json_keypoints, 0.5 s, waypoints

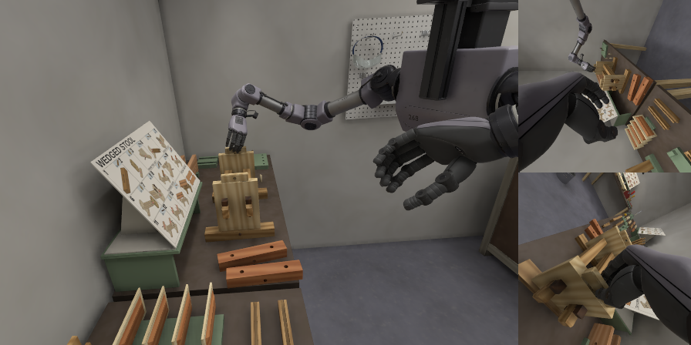R 540 -517 1043, 35 -5 -93, 17 99 1, 6, tips 16 34 124, 21 56 124, 5 55 124, -11 53 122, -29 54 109. L 524 277 1204, 67 -25 -70, 35 94 0, 46, tips 15 -16 124, 23 -77 125, 5 -77 125, -14 -78 122, -35 -78 109. Base. Camera 867 541 1416, -34 -85 -40, -92 39 -5
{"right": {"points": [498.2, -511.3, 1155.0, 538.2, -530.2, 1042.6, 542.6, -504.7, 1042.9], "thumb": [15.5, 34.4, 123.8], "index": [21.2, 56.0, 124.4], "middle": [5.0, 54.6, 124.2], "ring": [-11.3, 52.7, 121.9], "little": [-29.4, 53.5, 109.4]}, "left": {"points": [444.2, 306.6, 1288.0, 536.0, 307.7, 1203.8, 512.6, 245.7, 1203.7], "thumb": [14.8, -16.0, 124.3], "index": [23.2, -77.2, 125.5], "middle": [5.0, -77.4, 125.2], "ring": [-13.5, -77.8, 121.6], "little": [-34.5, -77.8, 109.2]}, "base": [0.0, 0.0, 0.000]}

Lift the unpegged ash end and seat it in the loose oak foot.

{"right": {"points": [505.9, -489.1, 1154.8, 546.8, -505.4, 1042.7, 550.1, -485.7, 1042.8], "thumb": [15.2, 63.5, 111.6], "index": [19.3, 37.1, 115.2], "middle": [5.0, 49.5, 122.0], "ring": [-11.4, 50.9, 120.8], "little": [-29.3, 53.4, 109.3]}, "left": {"points": [445.3, 307.8, 1288.7, 536.2, 308.2, 1203.7, 512.9, 246.3, 1204.2], "thumb": [14.9, -15.9, 124.3], "index": [23.3, -77.0, 125.5], "middle": [5.0, -77.7, 124.9], "ring": [-13.3, -77.8, 121.7], "little": [-34.2, -77.3, 109.6]}, "base": [0.4, -0.1, 0.000]}
